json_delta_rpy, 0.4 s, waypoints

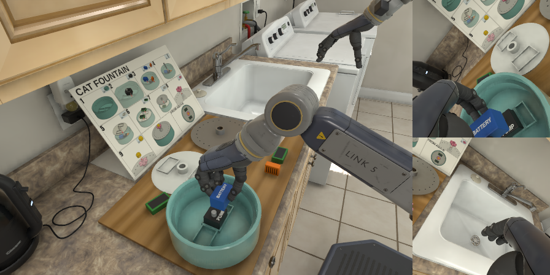R 404 -48 1145, 0 0 -100, 100 0 0, 96, tips 15 -12 123, 21 106 124, 4 106 125, -13 107 122, -28 104 102. L 430 529 1041, -4 17 -99, -98 -19 1, 27, tips 15 -25 124, 24 -67 125, 6 -67 125, -10 -42 56, -22 -41 51. Base. Camera 197 817 1441, 55 -60 -58, -76 -64 -6

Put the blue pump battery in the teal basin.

{"right": {"position": {"x": 0.0, "y": 0.0, "z": 0.3}, "rotation": {"roll": -0.1, "pitch": 0.2, "yaw": 0.0}}, "left": {"position": {"x": 6.6, "y": 57.8, "z": -43.7}, "rotation": {"roll": 0.3, "pitch": -0.2, "yaw": 0.1}, "grip": 0.12, "thumb": {"thumb_x": 1.9, "thumb_y": -20.1, "thumb_z": -5.8}, "index": {"index_x": -1.3, "index_y": 9.8, "index_z": -2.9}, "middle": {"middle_x": -0.3, "middle_y": 9.8, "middle_z": -3.4}, "ring": {"ring_x": 0.5, "ring_y": 1.2, "ring_z": 0.8}, "little": {"little_x": 0.6, "little_y": 0.8, "little_z": 0.8}}, "base": {"forward": 0.2, "left": 0.1, "turn_left": 0.0}}
